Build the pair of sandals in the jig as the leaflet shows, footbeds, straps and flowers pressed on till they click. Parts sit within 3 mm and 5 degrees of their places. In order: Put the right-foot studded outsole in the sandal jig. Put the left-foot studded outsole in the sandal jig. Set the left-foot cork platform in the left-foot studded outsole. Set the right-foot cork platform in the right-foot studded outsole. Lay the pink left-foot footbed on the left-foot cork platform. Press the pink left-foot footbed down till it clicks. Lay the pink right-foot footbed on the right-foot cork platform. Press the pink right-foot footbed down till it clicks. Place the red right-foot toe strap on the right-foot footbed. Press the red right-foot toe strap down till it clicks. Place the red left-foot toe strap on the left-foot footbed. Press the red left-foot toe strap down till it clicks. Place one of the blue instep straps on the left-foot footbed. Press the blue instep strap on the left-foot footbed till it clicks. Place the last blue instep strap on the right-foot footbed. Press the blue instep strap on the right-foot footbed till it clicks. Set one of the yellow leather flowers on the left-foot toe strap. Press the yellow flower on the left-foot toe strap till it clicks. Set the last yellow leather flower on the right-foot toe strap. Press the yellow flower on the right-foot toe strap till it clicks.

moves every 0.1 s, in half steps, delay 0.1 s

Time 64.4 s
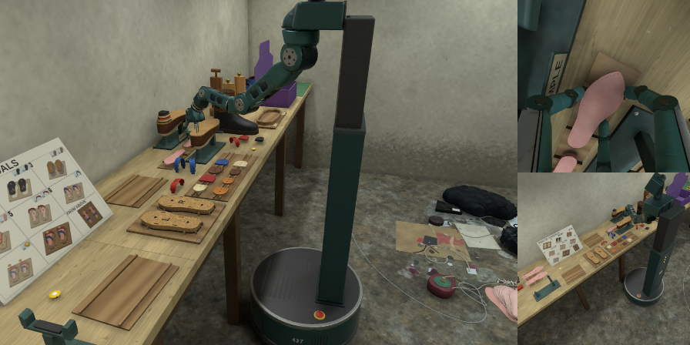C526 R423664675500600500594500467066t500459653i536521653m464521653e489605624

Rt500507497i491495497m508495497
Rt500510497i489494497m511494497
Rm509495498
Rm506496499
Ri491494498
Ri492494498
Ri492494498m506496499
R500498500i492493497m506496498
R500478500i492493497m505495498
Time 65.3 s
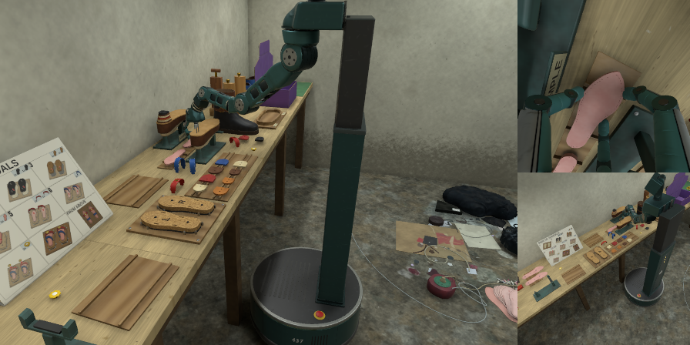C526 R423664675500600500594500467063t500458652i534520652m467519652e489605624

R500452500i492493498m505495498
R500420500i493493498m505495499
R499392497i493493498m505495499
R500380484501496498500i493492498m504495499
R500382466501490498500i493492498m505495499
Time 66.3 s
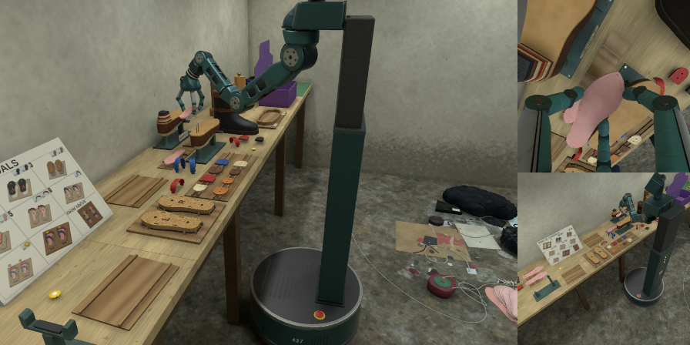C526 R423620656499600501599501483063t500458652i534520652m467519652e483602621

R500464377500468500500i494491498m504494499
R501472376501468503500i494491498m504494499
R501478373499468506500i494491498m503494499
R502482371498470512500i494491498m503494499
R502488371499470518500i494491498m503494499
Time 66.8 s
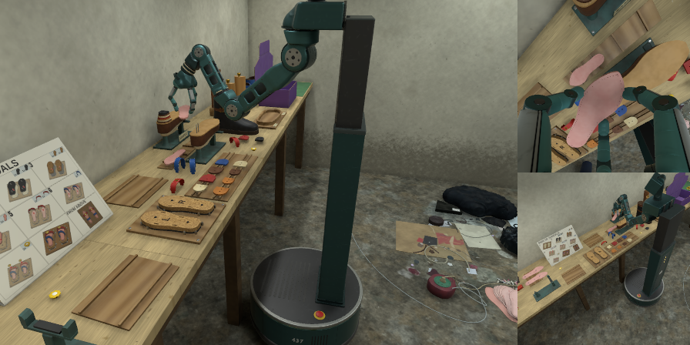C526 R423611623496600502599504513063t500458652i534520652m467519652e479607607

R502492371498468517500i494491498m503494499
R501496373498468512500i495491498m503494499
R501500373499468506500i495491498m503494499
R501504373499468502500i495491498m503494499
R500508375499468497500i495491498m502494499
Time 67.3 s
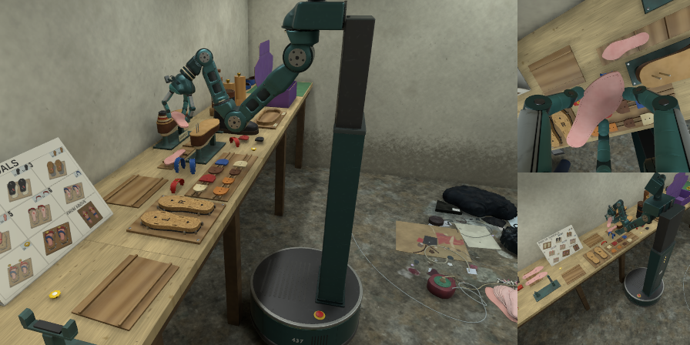C526 R424609588483598498590517541063t500458652i534520652m467519652e480613590

R500510375501466494500i495491498m502494499
R500512375505466491500i495491498m502494499
R500518375507466488500i495491498m502494499
R499522376509466487500i495491498m502493499
R499526376508466489500i495491498m502493498
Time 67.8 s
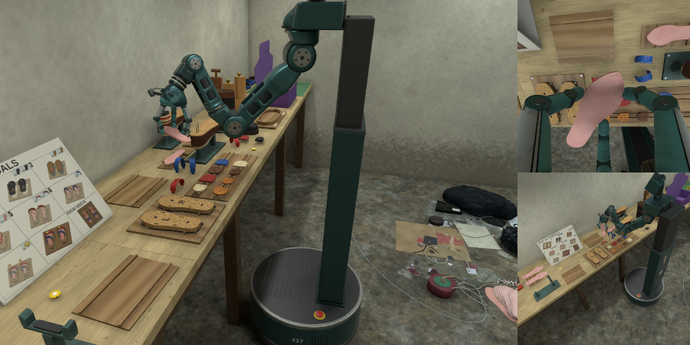C526 R424612553490600498573509568063t500458652i534520652m467519652e478611571

R499532379506468494500i495491498m502493498
R500538382501470498500i495491498m502493499
R501546385499470502500i495491498m502493499
R500552386499472502500i495491498m502493499
R499562393499474502500i495491498m502493499
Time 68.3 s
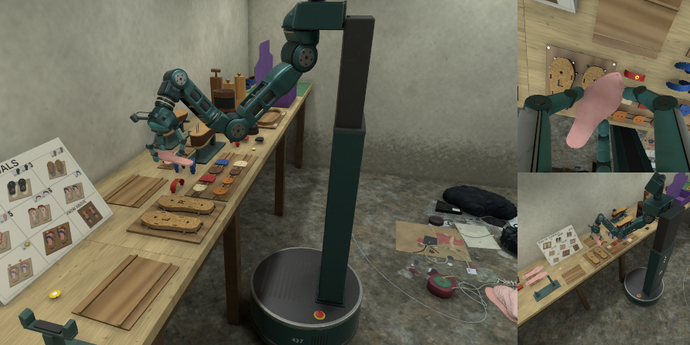C526 R424622520496600502549500587063t500458652i534520652m467519652e480608554

R500574400499476502500i495491498m502493499
R499586413499480502500i495491498m501493499
R500592429499486502500i494491498m501493499
R498584453497490501500i494491498m501493499
R497570476i494491498m501493499
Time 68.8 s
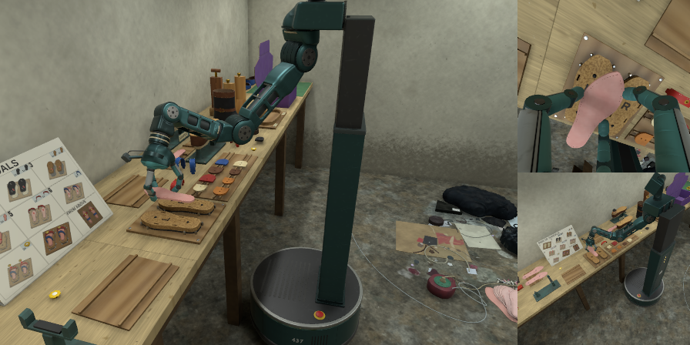C526 R424643494496600502530499595063t500458652i534520652m467519652e484607544

R498542492i494491498m502493499
R498516499499500502500i494491498m502493499
Ri494491498m501493499
R499498502499500502500i494491498m501493499
Ri494491498m501493499
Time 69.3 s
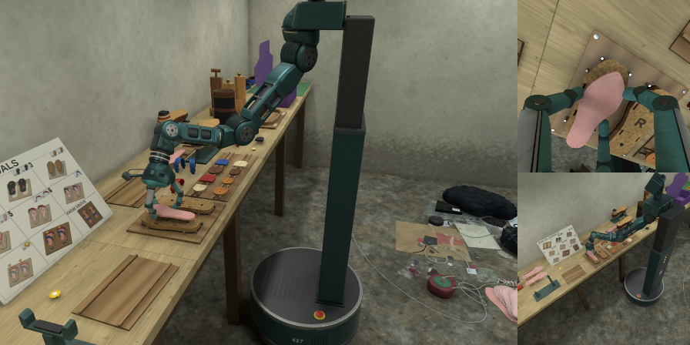C526 R424653490495600501528500596063t500458652i534520652m467519652e485608543

Ri494491498m501493499
Ri494491498m501493499
R502508501498502499500i494491498m501493499
R504516502i494491498m501493499
R504518502i494491498m501493499
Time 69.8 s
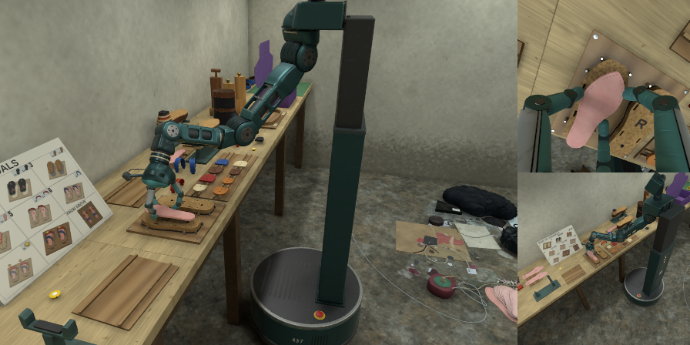C526 R424654490495600500529501596063t500458652i534520652m467519652e485608544

R500516500i494491498m501493499
Ri494491498m501493499
R500502500i494491498m501493499
Ri494491498m501493499
Ri494491498m501493499
Rt500508498i495493498m502495499
Rt500504500i498497500m500497500
R500500500t500499500i501500500m499500500
Rt500499500m499501500
Rt500499500i501501500m498501500
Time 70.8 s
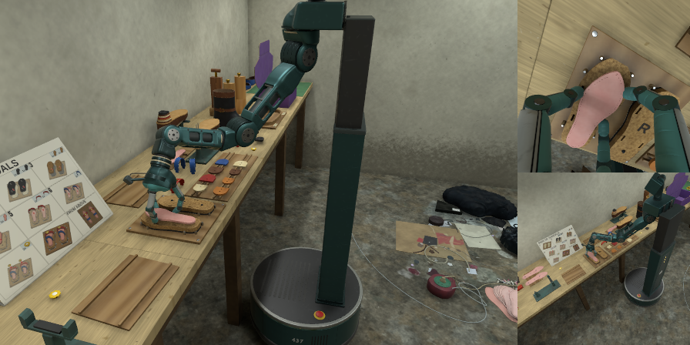C526 R424657490495600500529501596065t500457653i535520652m466520652e486609544

Rt500498500i502501500m498501500
Ri502501500m498501500
hold
Rt500501500i502501500m497501500
R500494500t500501500
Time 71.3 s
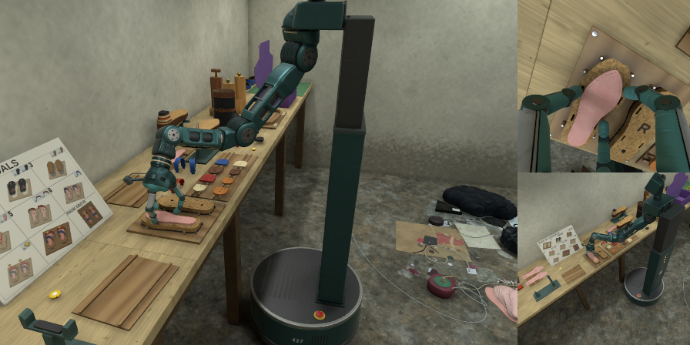C526 R424657490495600500529501596070t500454653i537521652m464521652e486609544

R500488500m498501501
R500488500
R500490500t500502500i499499501m501499501
R500492500t500507500i494497500m506496500
R503496499t500512500i490494500m511494500
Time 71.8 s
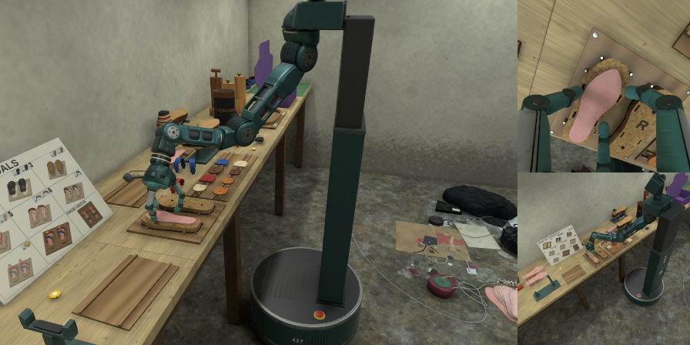C526 R424655490495600500529501596072t500455653i538522652m461522653e486609544

R505500496498500499500t500512500i490494500m511494500
R507502495499500497500t500512500i490494500m511494500
R508502493t500512500i490494500m511494500
R509500491499500497500t500512500i490494500m511494500
R509500491500500496500i490494500m510494500
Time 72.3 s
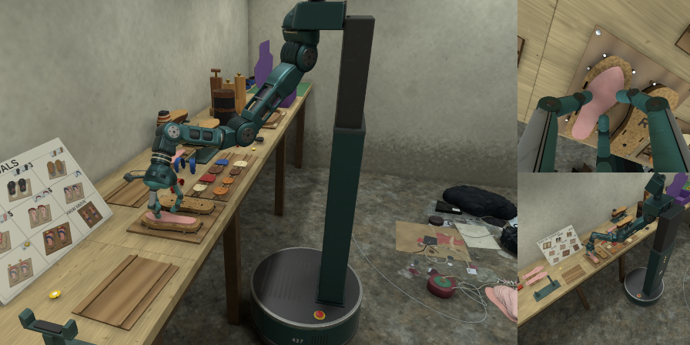C526 R426654489496600500529501596038t500473653i525514652m476514653e486609544

R509500491t500506500i495497500m505497500
R509502491501500498500i495497500m503498500
R508504493499500497500t500504498i496498498m505497497
R505506496t500501500i498499500m501499500
R504506497501500498500
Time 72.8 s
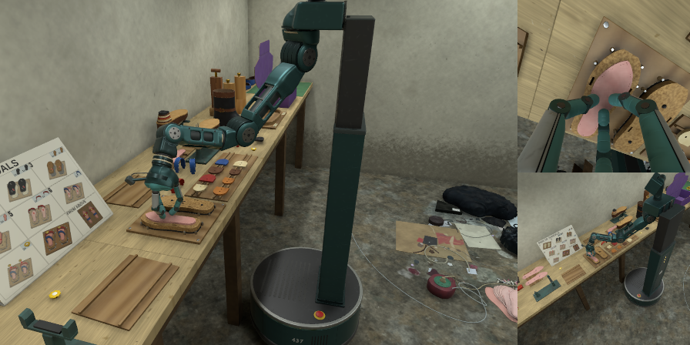C526 R428655487499600500529500596016t500484652i515508652m486508652e486608542

R503512499
R500516500
R501522503
R503532504
R503540504
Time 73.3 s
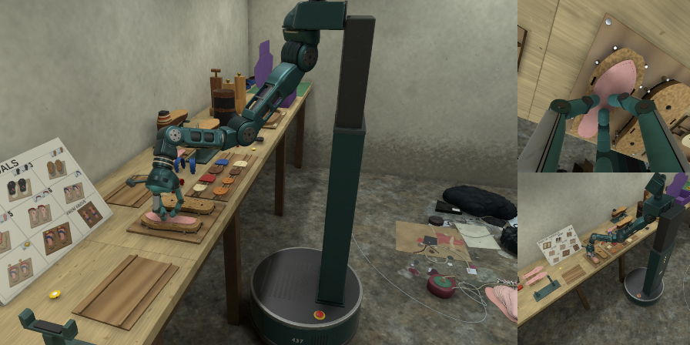C526 R429656486499600499529501596016t500484653i514508652m486508652e486608542

R503548504
R503548504
R503548504m500500501
hold
hold
R503520504
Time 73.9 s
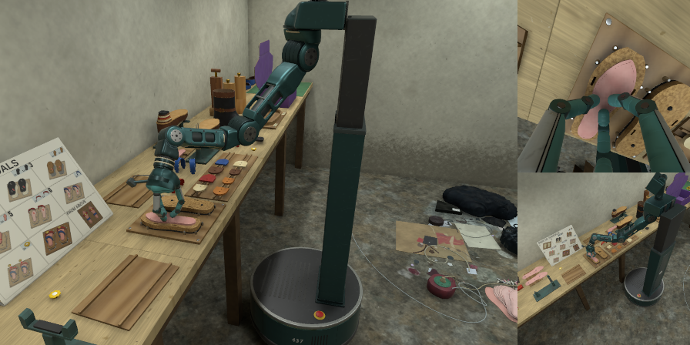C526 R429657486498600498529502596016t500484652i514508652m486508652e486608542

R501494507t500504498i496497498m504498498
R497468523502502496500t500508497i491495496m508495496
R490446547t500507497
R487448584500504500500t500495501i503502500m497502500
R478464613t500475503i522513504m478513504
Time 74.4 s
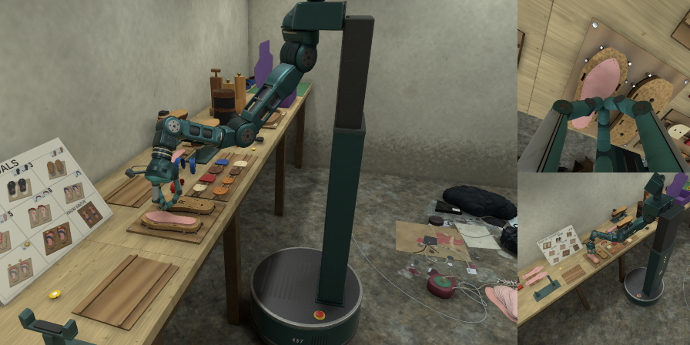C526 R427649494500600500530500595001t500490650i507504649m492504649e486610545

R472482623500504500500t500464503i533519504m467519504
R469490624501506498500t500471501i528516502m472516502
R470492627
R472494628502504501500i507504499
R472498628502506501500
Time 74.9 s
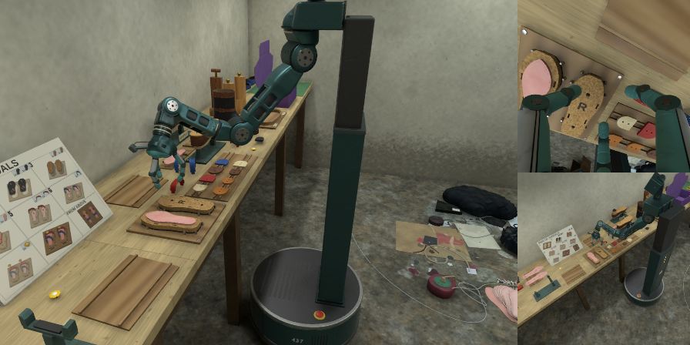C526 R420644528500600500534500594077t500452653i540523653m459524653e483614561

R471500625
R471502625501504498500
R471504625501506498500
R471506625
R473508626500504500500
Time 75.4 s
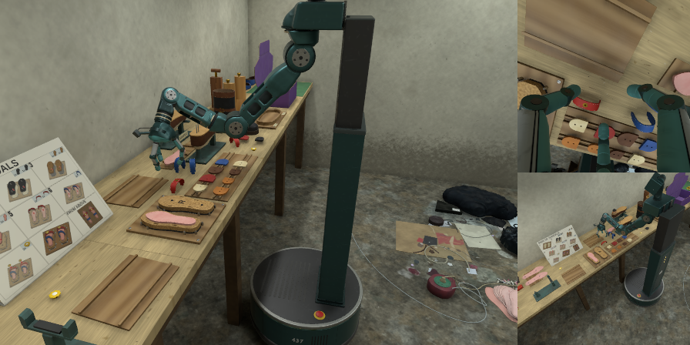C526 R412645563500600500539500592080t500452653i542524652m458524653e480614578

R473510626
R471514625502504501500
R471518621502504501500
R474520611502504501500
R481522585
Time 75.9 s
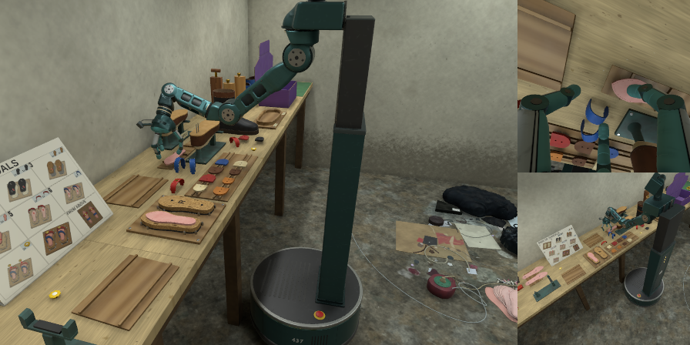C526 R404649597500600500542500591080t500452653i542524652m458524653e474606595

R487520557
R495510527
R499502506
R500500500500502500500
hold
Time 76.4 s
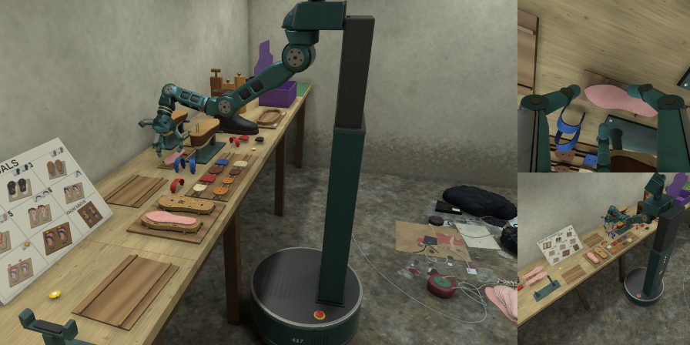C526 R402652608500600500542500591080t500452653i542524652m458524653e471600602

hold
R502510496500494500500
R506524494500490500500
R507536495500488500500
R507542495502488501500
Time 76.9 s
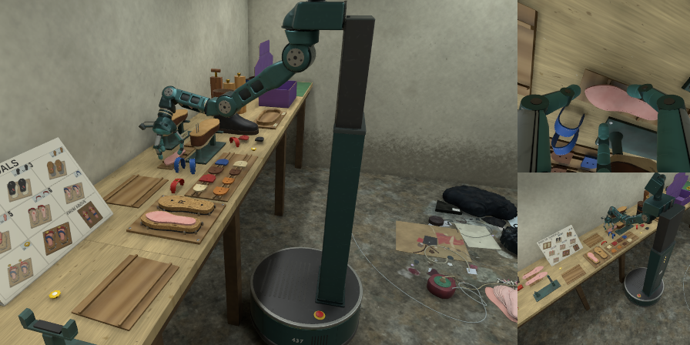C526 R402656607500600500539500592080t500452653i542524652m458524653e471600602

R504536497
R501526498500498500500
R498516499
R500510500
R500504500
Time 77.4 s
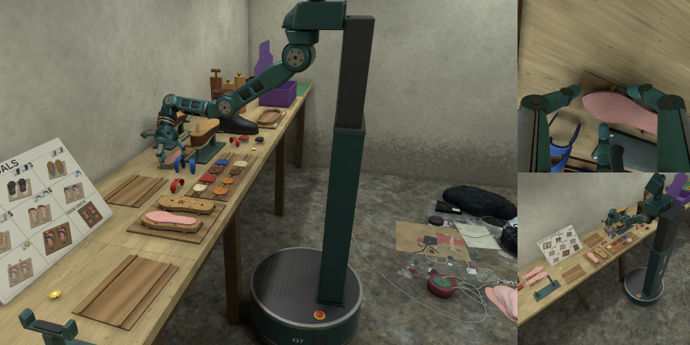C526 R403663607500600500534500594080t500452653i542524652m458524653e471601602

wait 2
Rt500503500i498499500m502499500
Rt500509500i493496500m507496500
Rt500512500i490494500m510494500
Rt500513500i490494500m511494500
Rt500506500i490494500m510494500
